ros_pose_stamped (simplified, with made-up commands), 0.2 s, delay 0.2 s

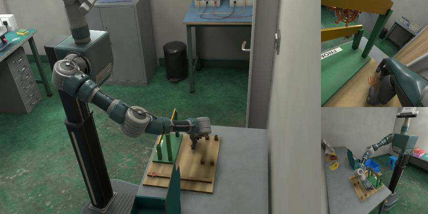R 482 101 801, -16 -6 -99, -42 91 1, 28, tips 16 17 107, 16 77 108, 6 44 74, -10 40 66, -21 39 60. Base. Camera 956 -1072 1938, -38 72 -58, 91 40 -10
pose: {position: {x: 0.4816, y: 0.1007, z: 0.8008}, orientation: {x: 0.214, y: -0.973, z: 0.013, w: 0.085}}
gripper: {position: 0.0284}
thumb: {thumb_x: 0.0161, thumb_y: 0.0170, thumb_z: 0.1068}
index: {index_x: 0.0163, index_y: 0.0771, index_z: 0.1077}
middle: {middle_x: 0.0062, middle_y: 0.0437, middle_z: 0.0739}
ring: {ring_x: -0.0100, ring_y: 0.0402, ring_z: 0.0659}
little: {little_x: -0.0210, little_y: 0.0387, little_z: 0.0596}
base: {forward: 0.0000, left: 0.0000, turn_left: 0.000}

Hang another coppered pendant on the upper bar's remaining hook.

pose: {position: {x: 0.4818, y: 0.1002, z: 0.7935}, orientation: {x: 0.213, y: -0.973, z: 0.015, w: 0.082}}
gripper: {position: 0.0248}
thumb: {thumb_x: 0.0161, thumb_y: 0.0210, thumb_z: 0.1068}
index: {index_x: 0.0163, index_y: 0.0741, index_z: 0.1077}
middle: {middle_x: 0.0062, middle_y: 0.0438, middle_z: 0.0739}
ring: {ring_x: -0.0101, ring_y: 0.0403, ring_z: 0.0658}
little: {little_x: -0.0206, little_y: 0.0386, little_z: 0.0597}
